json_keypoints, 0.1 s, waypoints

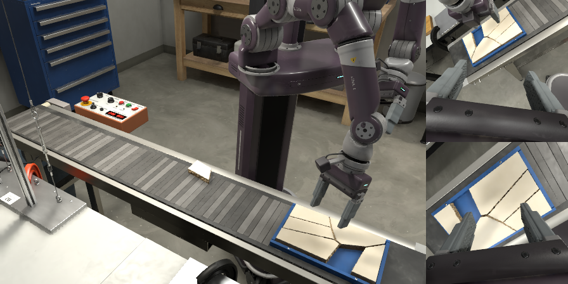R 516 -236 103, 5 -28 -96, -98 -18 0, 74. L 400 -37 229, 34 -60 -72, -90 0 -43, 94. Base. Camera 959 -736 703, -76 33 -55, 40 92 1
{"right": {"points": [509.4, -202.8, 217.9, 561.9, -227.6, 102.9, 469.6, -244.6, 102.7]}, "left": {"points": [358.8, 35.7, 315.6, 348.2, -36.6, 204.6, 451.1, -37.0, 253.7]}, "base": [0.0, 0.0, 0.000]}

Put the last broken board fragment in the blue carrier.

{"right": {"points": [450.6, -235.7, 218.1, 493.8, -274.4, 103.0, 400.1, -268.4, 104.2]}, "left": {"points": [358.7, 35.2, 315.5, 348.4, -37.1, 204.5, 451.2, -37.4, 253.7]}, "base": [0.6, 0.4, 0.000]}
